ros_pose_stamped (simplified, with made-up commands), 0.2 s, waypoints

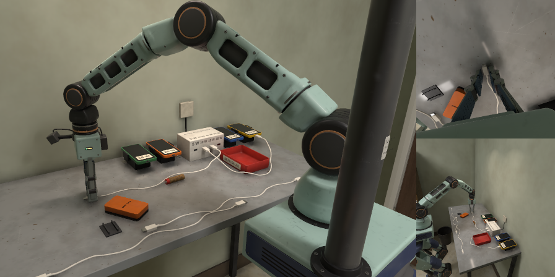R 578 272 821, 1 0 -100, 96 -27 1, 19. Base. Camera -269 574 1316, 71 -61 -36, -64 -77 3
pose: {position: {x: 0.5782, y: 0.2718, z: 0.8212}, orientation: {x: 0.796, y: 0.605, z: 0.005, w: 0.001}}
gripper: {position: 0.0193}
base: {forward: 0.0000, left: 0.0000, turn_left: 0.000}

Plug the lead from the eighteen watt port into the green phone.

pose: {position: {x: 0.5789, y: 0.2722, z: 0.8211}, orientation: {x: 0.796, y: 0.605, z: 0.006, w: 0.001}}
gripper: {position: 0.0000}
base: {forward: -0.0002, left: 0.0006, turn_left: 0.000}
